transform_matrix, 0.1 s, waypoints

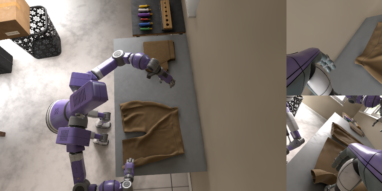R 425 -334 33, 0 15 -99, -3 99 15, 45, tips 15 17 124, 21 76 125, 4 77 126, -13 77 121. L 657 267 192, 7 -3 -100, -92 37 -7, 69, tips 15 -5 125, 21 -89 126, 4 -89 125, -13 -89 122. Base. Camera 561 -323 1627, -4 32 -95, 100 8 -2
right matrix: -1.000 -0.028 0.000 0.425 -0.028 0.989 0.147 -0.334 -0.004 0.147 -0.989 0.033; gripper: 0.045; thumb: 0.015 0.017 0.124; index: 0.021 0.076 0.125; middle: 0.004 0.077 0.126; ring: -0.013 0.077 0.121
left matrix: -0.374 -0.925 0.068 0.657 -0.927 0.373 -0.032 0.267 0.004 -0.075 -0.997 0.192; gripper: 0.069; thumb: 0.015 -0.005 0.125; index: 0.021 -0.089 0.126; middle: 0.004 -0.089 0.125; ring: -0.013 -0.089 0.122
base: 0.000 0.000 0.000

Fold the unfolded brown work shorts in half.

right matrix: -1.000 -0.028 0.000 0.428 -0.028 0.989 0.147 -0.333 -0.004 0.147 -0.989 0.073; gripper: 0.078; thumb: 0.015 -0.002 0.125; index: 0.021 0.096 0.125; middle: 0.004 0.095 0.126; ring: -0.013 0.096 0.122
left matrix: -0.374 -0.925 0.068 0.657 -0.927 0.373 -0.032 0.266 0.004 -0.075 -0.997 0.192; index: 0.021 -0.089 0.125; middle: 0.004 -0.088 0.126
base: 0.001 0.000 0.000
